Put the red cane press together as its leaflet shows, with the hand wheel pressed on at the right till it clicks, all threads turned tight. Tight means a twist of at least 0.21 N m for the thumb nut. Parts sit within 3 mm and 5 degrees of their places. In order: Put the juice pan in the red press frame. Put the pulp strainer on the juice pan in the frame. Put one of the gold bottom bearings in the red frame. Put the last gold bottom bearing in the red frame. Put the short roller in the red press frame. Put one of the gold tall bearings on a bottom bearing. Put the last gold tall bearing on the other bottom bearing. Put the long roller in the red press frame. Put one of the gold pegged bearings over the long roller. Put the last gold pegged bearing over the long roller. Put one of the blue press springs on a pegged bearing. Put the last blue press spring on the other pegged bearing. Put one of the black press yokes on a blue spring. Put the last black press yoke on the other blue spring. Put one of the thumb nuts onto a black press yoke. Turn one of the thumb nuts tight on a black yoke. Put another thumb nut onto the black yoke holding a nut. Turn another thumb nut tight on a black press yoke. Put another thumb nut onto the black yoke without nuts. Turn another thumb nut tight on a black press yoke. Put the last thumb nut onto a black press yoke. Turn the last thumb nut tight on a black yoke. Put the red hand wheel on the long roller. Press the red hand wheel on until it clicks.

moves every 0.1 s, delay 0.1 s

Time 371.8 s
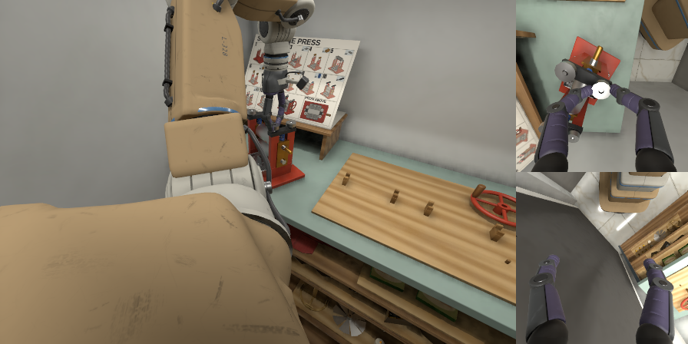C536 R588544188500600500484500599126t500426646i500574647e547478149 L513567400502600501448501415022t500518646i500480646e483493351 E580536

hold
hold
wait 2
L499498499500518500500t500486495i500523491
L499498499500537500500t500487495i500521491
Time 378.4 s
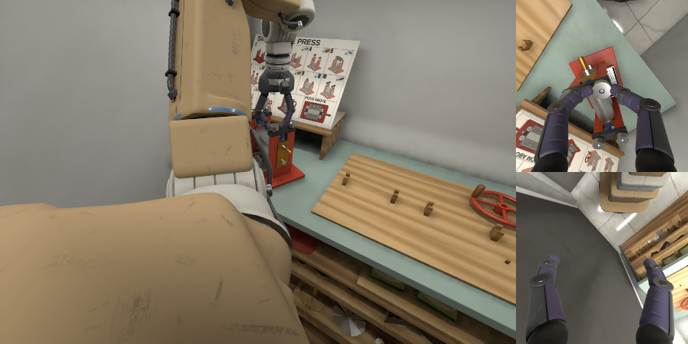C536 R588544188500600500484500599126t500426646i500574647e547478149 L514567400499600500402499480022t500520646i500481646e486490348 E580536

L499498498500558500500e502501500
L500498499500558500500e503500500
L500498499500557500500e503500501
L499498498500558500500e502500501
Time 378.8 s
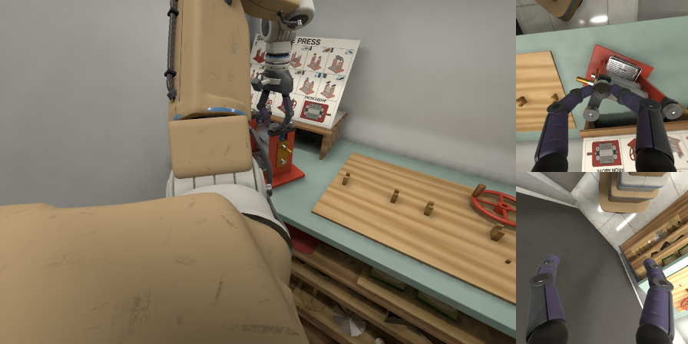C536 R588544188500600500484500599126t500426646i500574647e547478149 L514567400500600500429500570022t500520646i500481646e486489348 E580536

L499498498500557500500e502500501
L499498498500557500500e502501501
L499498498500557500500e502501501
L499498498500557500500e502500501
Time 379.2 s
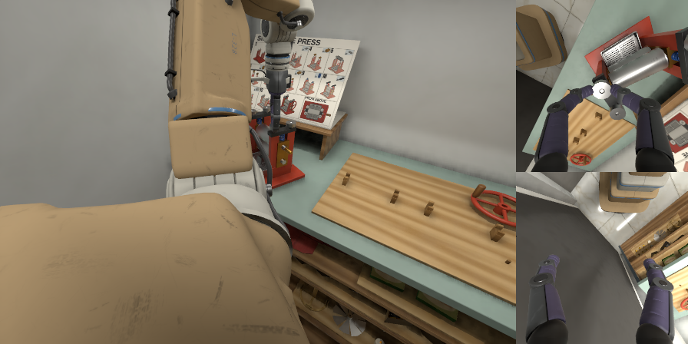C536 R588544188500600500484500599126t500426646i500574647e547478149 L514567400500600500498500600022t500520646i500481646e487490348 E580536

L499498498501557500500e502500501
L499498498501557500500e502499499
L499498498500557500500e503499500
L499498499500558500500e503500501
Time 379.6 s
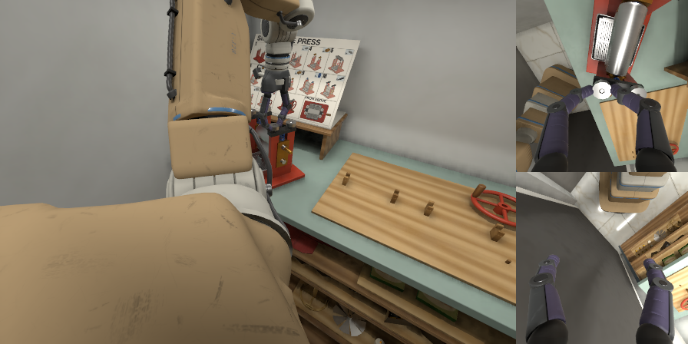C537 R588544188500600500484500599126t500426646i500574647e547478149 L514567400500600500581500558022t500520646i500481646e486489348 E580536

L499498499500558500500e503501501
L499498498500556500500t500492497i500512496e503501500
L499498498500549500500t500497499i500504499
L499498499500539500500t500501500i500499500
